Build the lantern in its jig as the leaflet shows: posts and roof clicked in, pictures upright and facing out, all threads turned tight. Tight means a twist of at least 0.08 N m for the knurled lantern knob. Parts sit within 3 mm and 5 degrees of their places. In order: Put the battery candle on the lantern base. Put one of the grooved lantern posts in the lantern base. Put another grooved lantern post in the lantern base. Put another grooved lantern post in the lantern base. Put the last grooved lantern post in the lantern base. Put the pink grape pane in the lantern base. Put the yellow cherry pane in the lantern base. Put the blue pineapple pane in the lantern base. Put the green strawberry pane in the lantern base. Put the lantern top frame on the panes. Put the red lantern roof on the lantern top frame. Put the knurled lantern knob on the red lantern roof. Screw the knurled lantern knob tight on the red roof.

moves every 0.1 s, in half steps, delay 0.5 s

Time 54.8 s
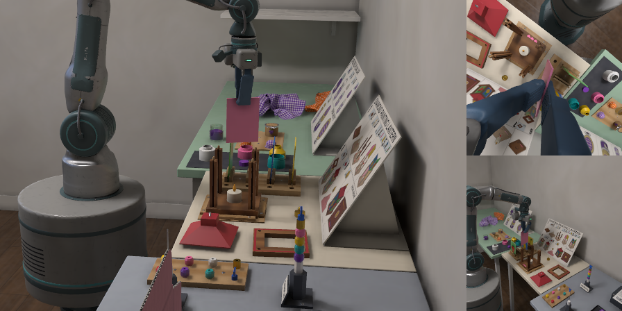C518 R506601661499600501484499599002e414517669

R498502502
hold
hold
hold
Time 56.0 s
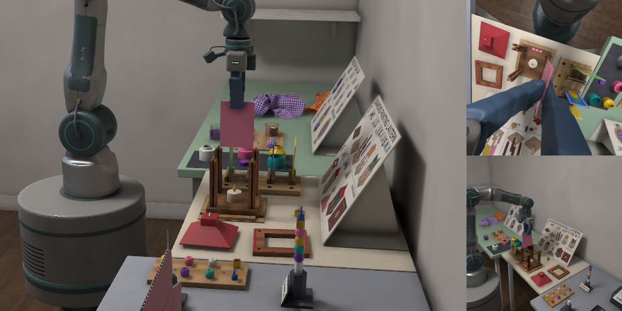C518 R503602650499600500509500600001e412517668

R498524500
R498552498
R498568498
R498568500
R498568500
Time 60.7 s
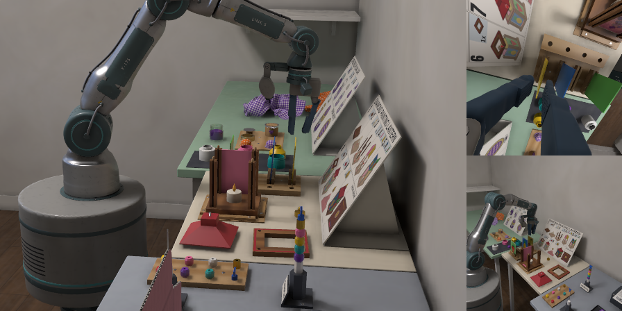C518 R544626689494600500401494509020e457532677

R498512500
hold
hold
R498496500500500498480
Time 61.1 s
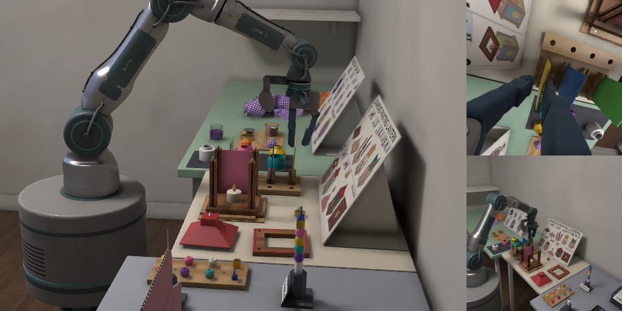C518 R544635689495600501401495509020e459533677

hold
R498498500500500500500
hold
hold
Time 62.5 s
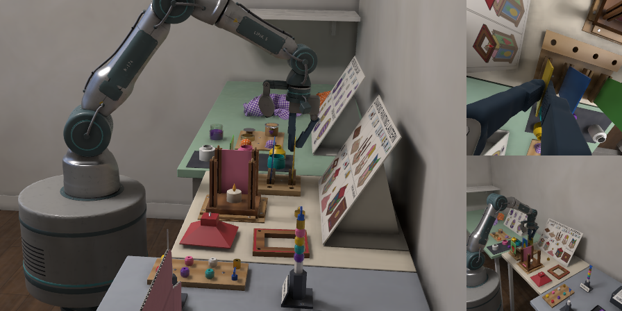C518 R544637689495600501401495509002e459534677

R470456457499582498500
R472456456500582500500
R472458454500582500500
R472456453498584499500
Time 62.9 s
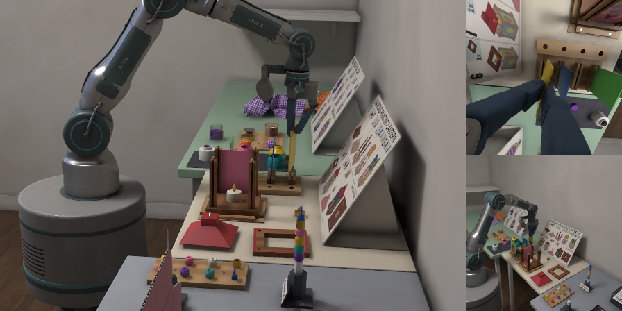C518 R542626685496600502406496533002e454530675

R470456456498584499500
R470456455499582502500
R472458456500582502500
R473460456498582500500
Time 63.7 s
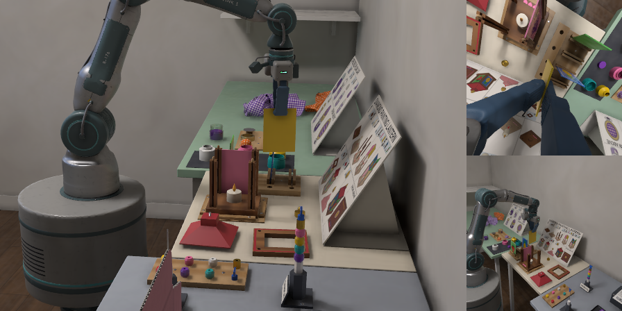C518 R531608665501600502501498600002e437522668

R471480458500570500500
R466484445502574501500
R460488436499578502500
R463496439499574502500
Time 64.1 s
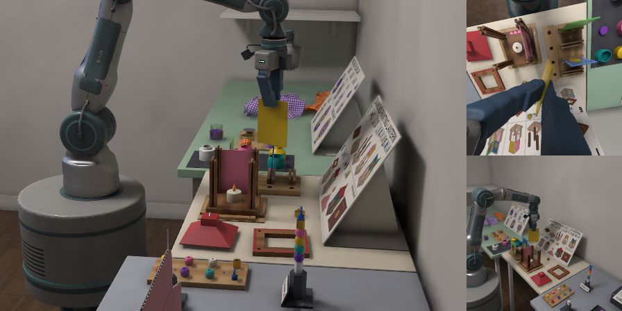C518 R526601657501600501559499581002e432520667

R469504453500564502500
R482508473500538502500
R492506492498514500500
R496504500
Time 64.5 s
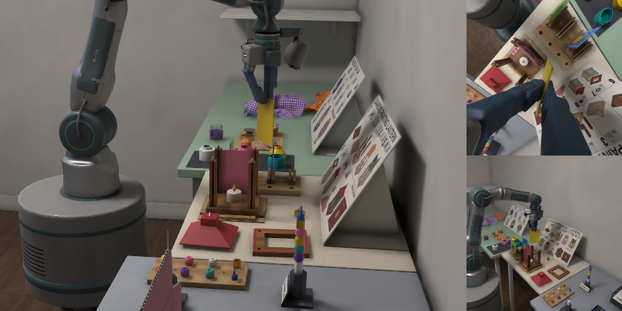C518 R520598647500600500593500536002e427519665

hold
hold
hold
hold
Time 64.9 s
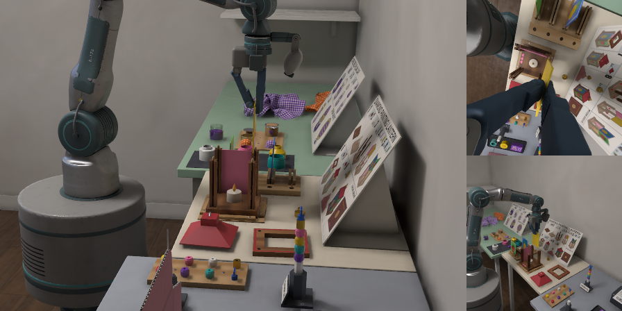C518 R515598637499600501600501493001e425519663

R498508500500498500500
R498518502
R498522502
R498518500498500498500
R496510498
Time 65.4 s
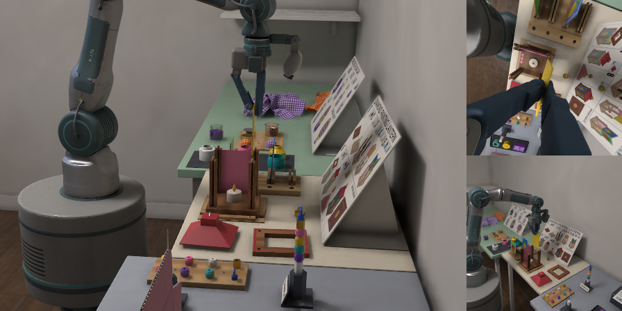C518 R514599637499600500600501490001e425519664

hold
hold
hold
hold
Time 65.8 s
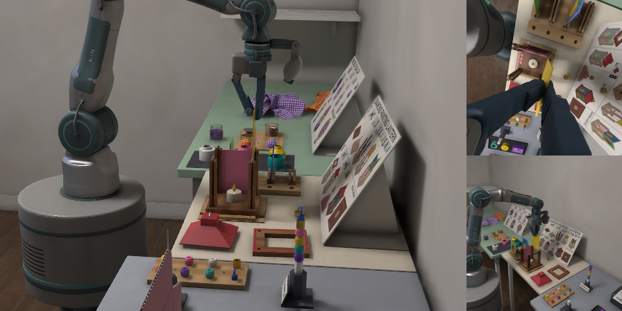C518 R515603637499600500600501491001e425519663

R498524500
R498552500
R498568500
R498568500
R498568500
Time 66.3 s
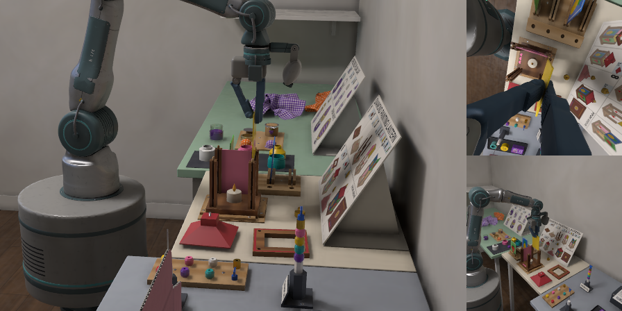C518 R515604637499600499600501491001e425519663

R498566500
R498554500
R498540500
R498528500
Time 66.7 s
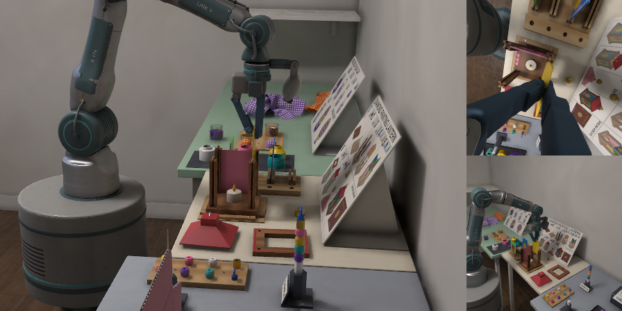C518 R515614637499600499600501491001e428520663

R498520500
R498508500
hold
hold
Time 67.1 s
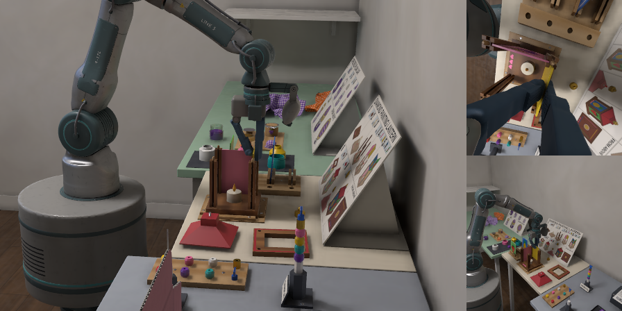C518 R515629637499600499600501491001e433521661

R498498500500498500510
hold
R496498500500500500500
hold
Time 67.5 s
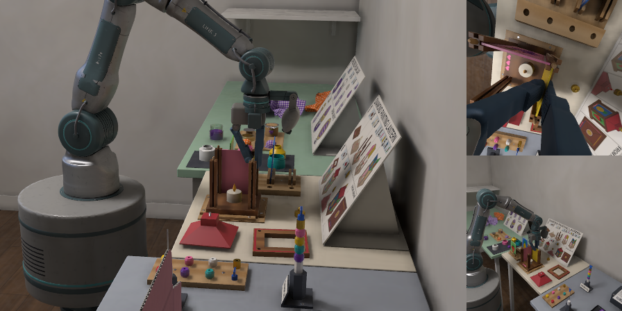C518 R515633637499600499600501491001e435522661

hold
hold
hold
R502470500
R506444503500500500503
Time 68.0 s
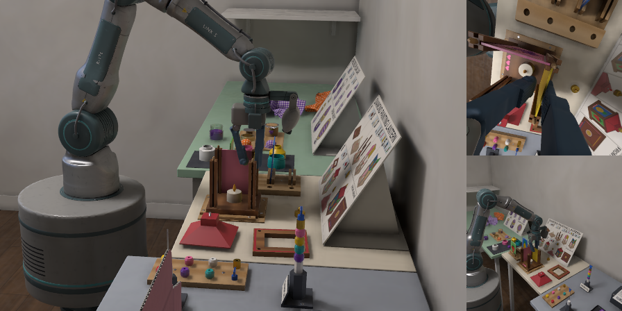C518 R515634637499600499600501492016e435522661

R510428523
R514430547500500500504
R519448573502500502500
R524472590
R527494596502500504500
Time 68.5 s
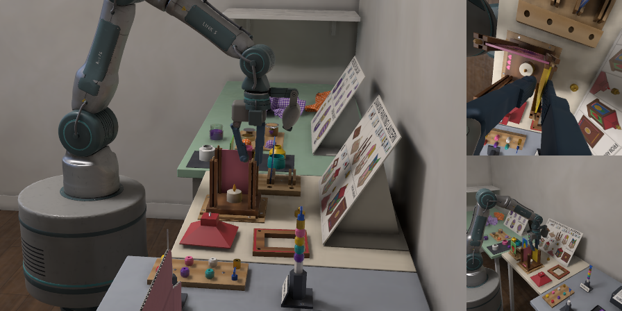C518 R515630637499600499600501492016e434522661

R527508598
R527520596502500502500
R527524596502502502500
R527526594
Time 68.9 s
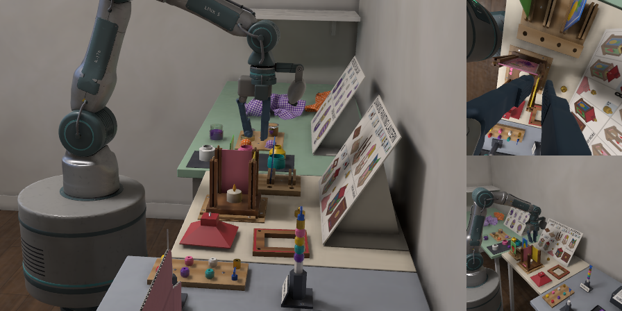C518 R519617649498600499600502491020e431520664

R525524590502500502500
R520520576
R514514557
R505506530
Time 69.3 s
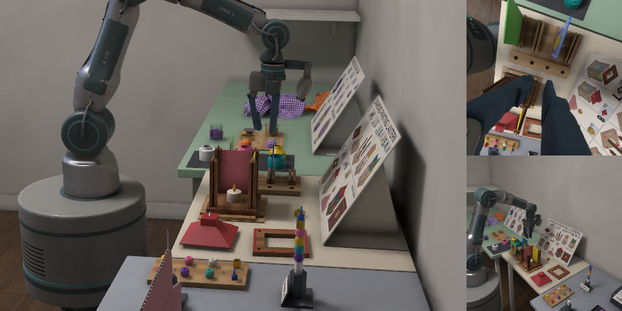C518 R526620670496600499600504491020e437522669

R501500510
R498498500502500500500
hold
R498500498
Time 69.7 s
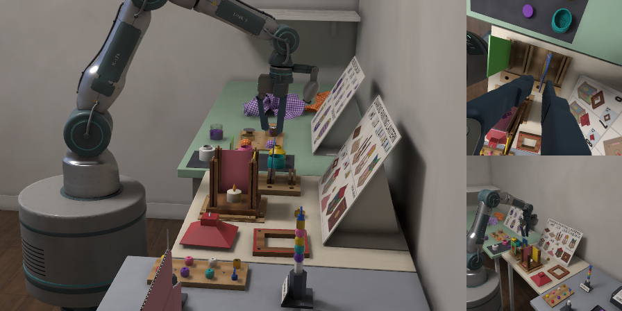C518 R531625688494600499599506491020e445526675

R496518498
R494538499
R494544499
R492536499
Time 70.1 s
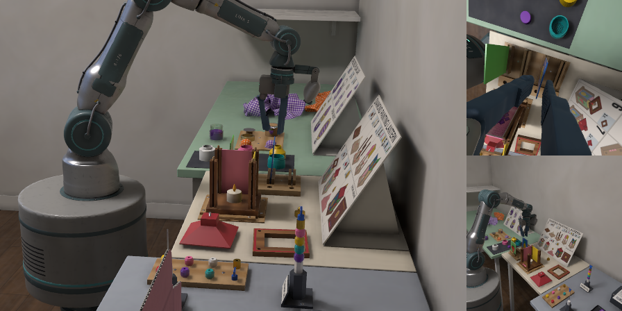C518 R532626690494600500599506491020e447526677

R492528499
R492522501
R496512500
hold
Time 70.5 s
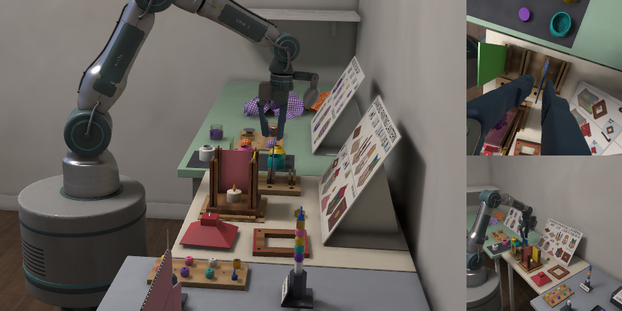C518 R531632690494600500599506491020e448527677

hold
R496498500500500500480
hold
hold
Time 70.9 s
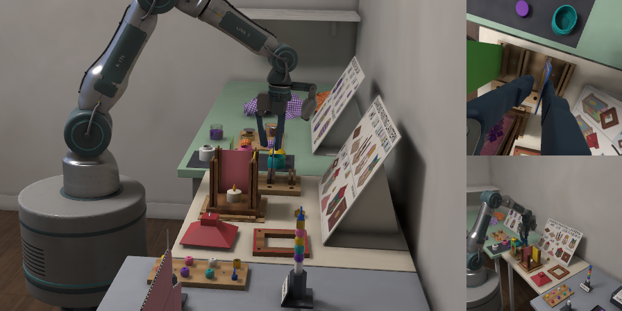C518 R530638690494600500599506491020e450528677

hold
hold
hold
R500470498
R498442496
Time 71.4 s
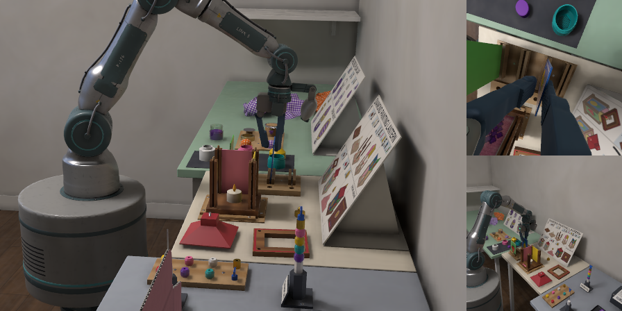C518 R530639690494600500599506491006e450528677

R486426483
R475426468500500498500
R464426457
R457424450
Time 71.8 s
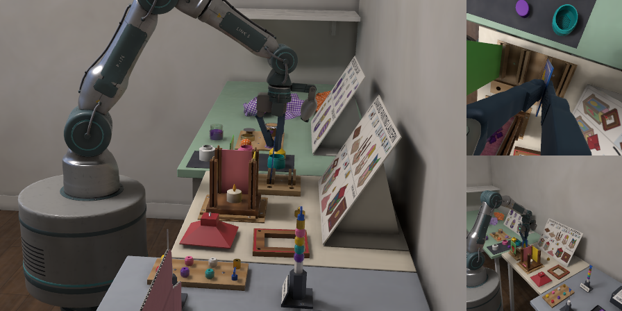C518 R530638690494600500599506491002e450528677

R455424448500500498500
R455424446
R452428444
R452434440498500500500
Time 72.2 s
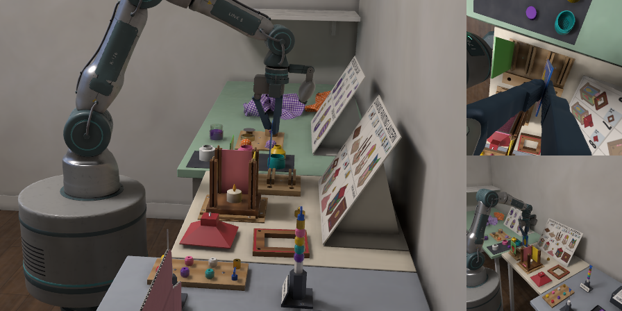C518 R527623685495600501599505491002e443524675

R448446435
R441456429498500498500
R439474425
R437488424
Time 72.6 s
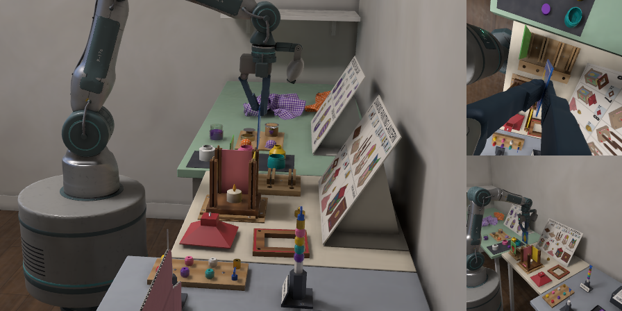C518 R518607674497600501600503491002e429520671

R439500423498500500500
R441506427
R450508440
R462506455498500500500
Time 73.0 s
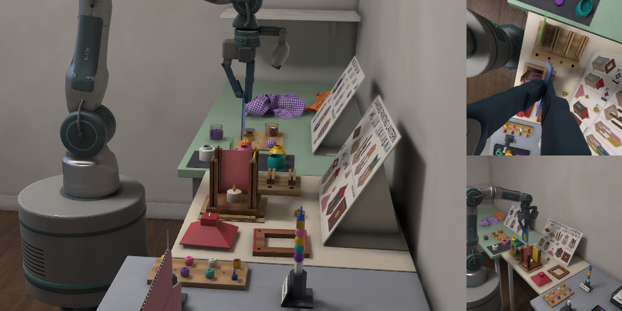C518 R507596660498600501600502491002e416517669

R478506476
R491506491
hold
R500502500
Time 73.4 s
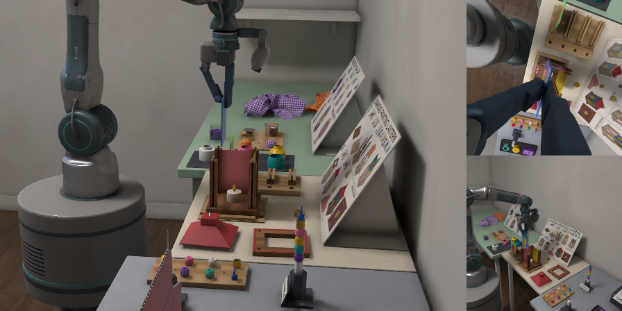C518 R494597644499600501600501491002e405516669

hold
hold
hold
R496508502
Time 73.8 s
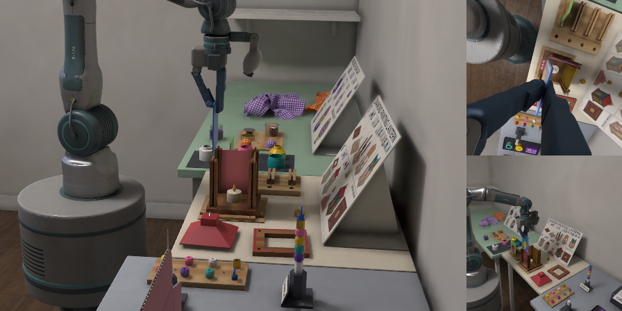C518 R490599639499600500600501491001e403516670

R498518502500500498500
R498524502
R498520500
R496512500
hold
